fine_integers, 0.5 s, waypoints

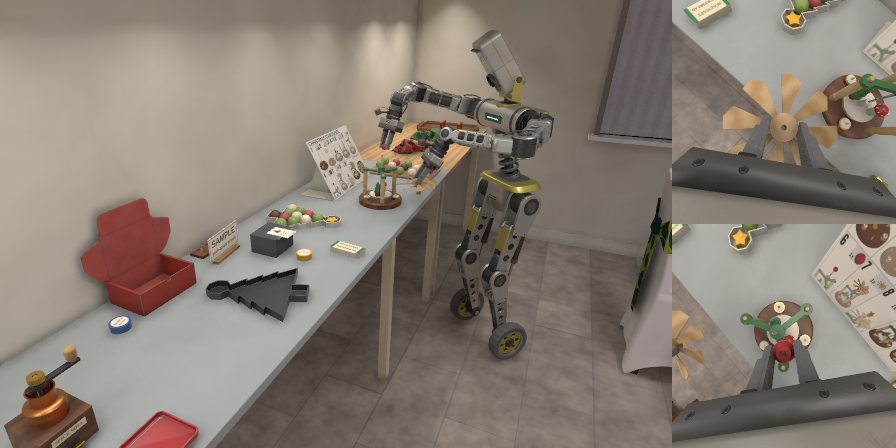R 569 -136 259, 32 9 -94, 29 -96 0, 27. L 539 128 184, 51 -14 -85, -27 -96 0, 37. Base. Camera 1428 1683 774, -30 -86 -41, -94 33 -1
56874,-13575,25877,-30207,-4449,-5197,2671,53903,12774,18358,29209,-4017,8380,3678,0,0,0

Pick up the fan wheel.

58646,-11789,25367,-30190,-4445,-5375,1699,53897,12779,18362,29210,-4014,8380,2697,-8,4,-3
